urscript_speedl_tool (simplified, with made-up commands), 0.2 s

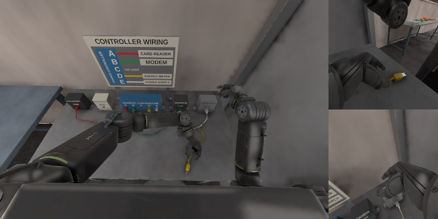R 244 399 391, -60 53 60, 70 0 71, 18, tips 13 18 105, 12 61 105, 5 36 62, -9 34 55, -18 32 50. L 136 622 142, -22 75 -62, -94 -1 33, 19, tips 13 -18 105, 13 -61 106, 5 -37 62, -8 -34 56, -18 -33 50. Base. Camera 664, 0 82 57, 100 0 0

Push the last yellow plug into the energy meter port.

right: speedl(in_tool([0.000, 0.000, 0.000, 0.00, 0.00, 0.00]), a=5)
right: rq_move(199)
right: set_thumb([0.000, 0.000, 0.000])
right: set_index([0.000, 0.000, 0.000])
right: set_middle([0.000, 0.000, 0.000])
right: set_ring([0.000, 0.000, 0.000])
right: set_little([0.000, 0.000, 0.000])
left: speedl(in_tool([0.031, 0.012, 0.075, 0.08, 0.00, -0.31]), a=5)
left: rq_move(197)
left: set_thumb([0.000, 0.000, 0.000])
left: set_index([0.000, 0.000, 0.000])
left: set_middle([0.000, 0.000, 0.000])
left: set_ring([0.000, 0.000, 0.000])
left: set_little([0.000, 0.000, 0.000])
set_base([0.000, 0.000, 0.00])
